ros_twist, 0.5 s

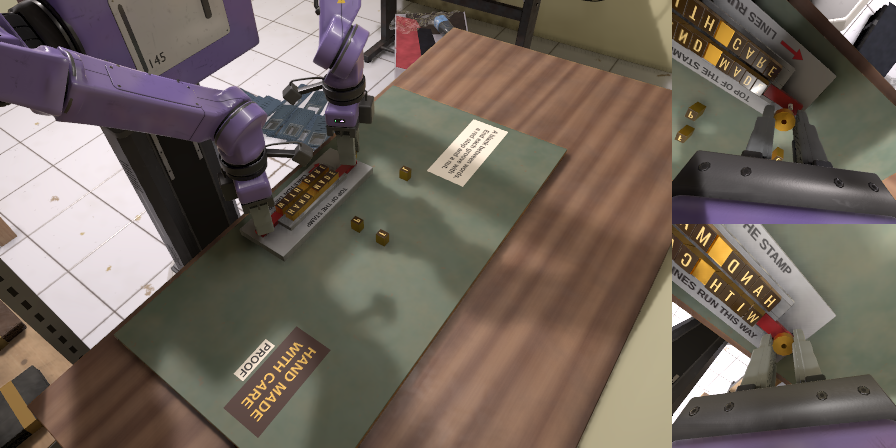R 379 -110 54, 0 0 -100, 85 -53 0, 24. L 406 93 72, 1 0 -100, -47 88 -1, 25. Camera 871 -423 687, -46 46 -76, 76 64 -8

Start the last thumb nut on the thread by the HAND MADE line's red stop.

right_twist: {linear: {x: 0.000, y: 0.000, z: 0.000}, angular: {x: 0.00, y: 0.00, z: 0.00}}
right_gripper: {position: 0.013}
left_twist: {linear: {x: -0.003, y: 0.002, z: -0.007}, angular: {x: 0.00, y: 0.00, z: 0.00}}
left_gripper: {position: 0.014}
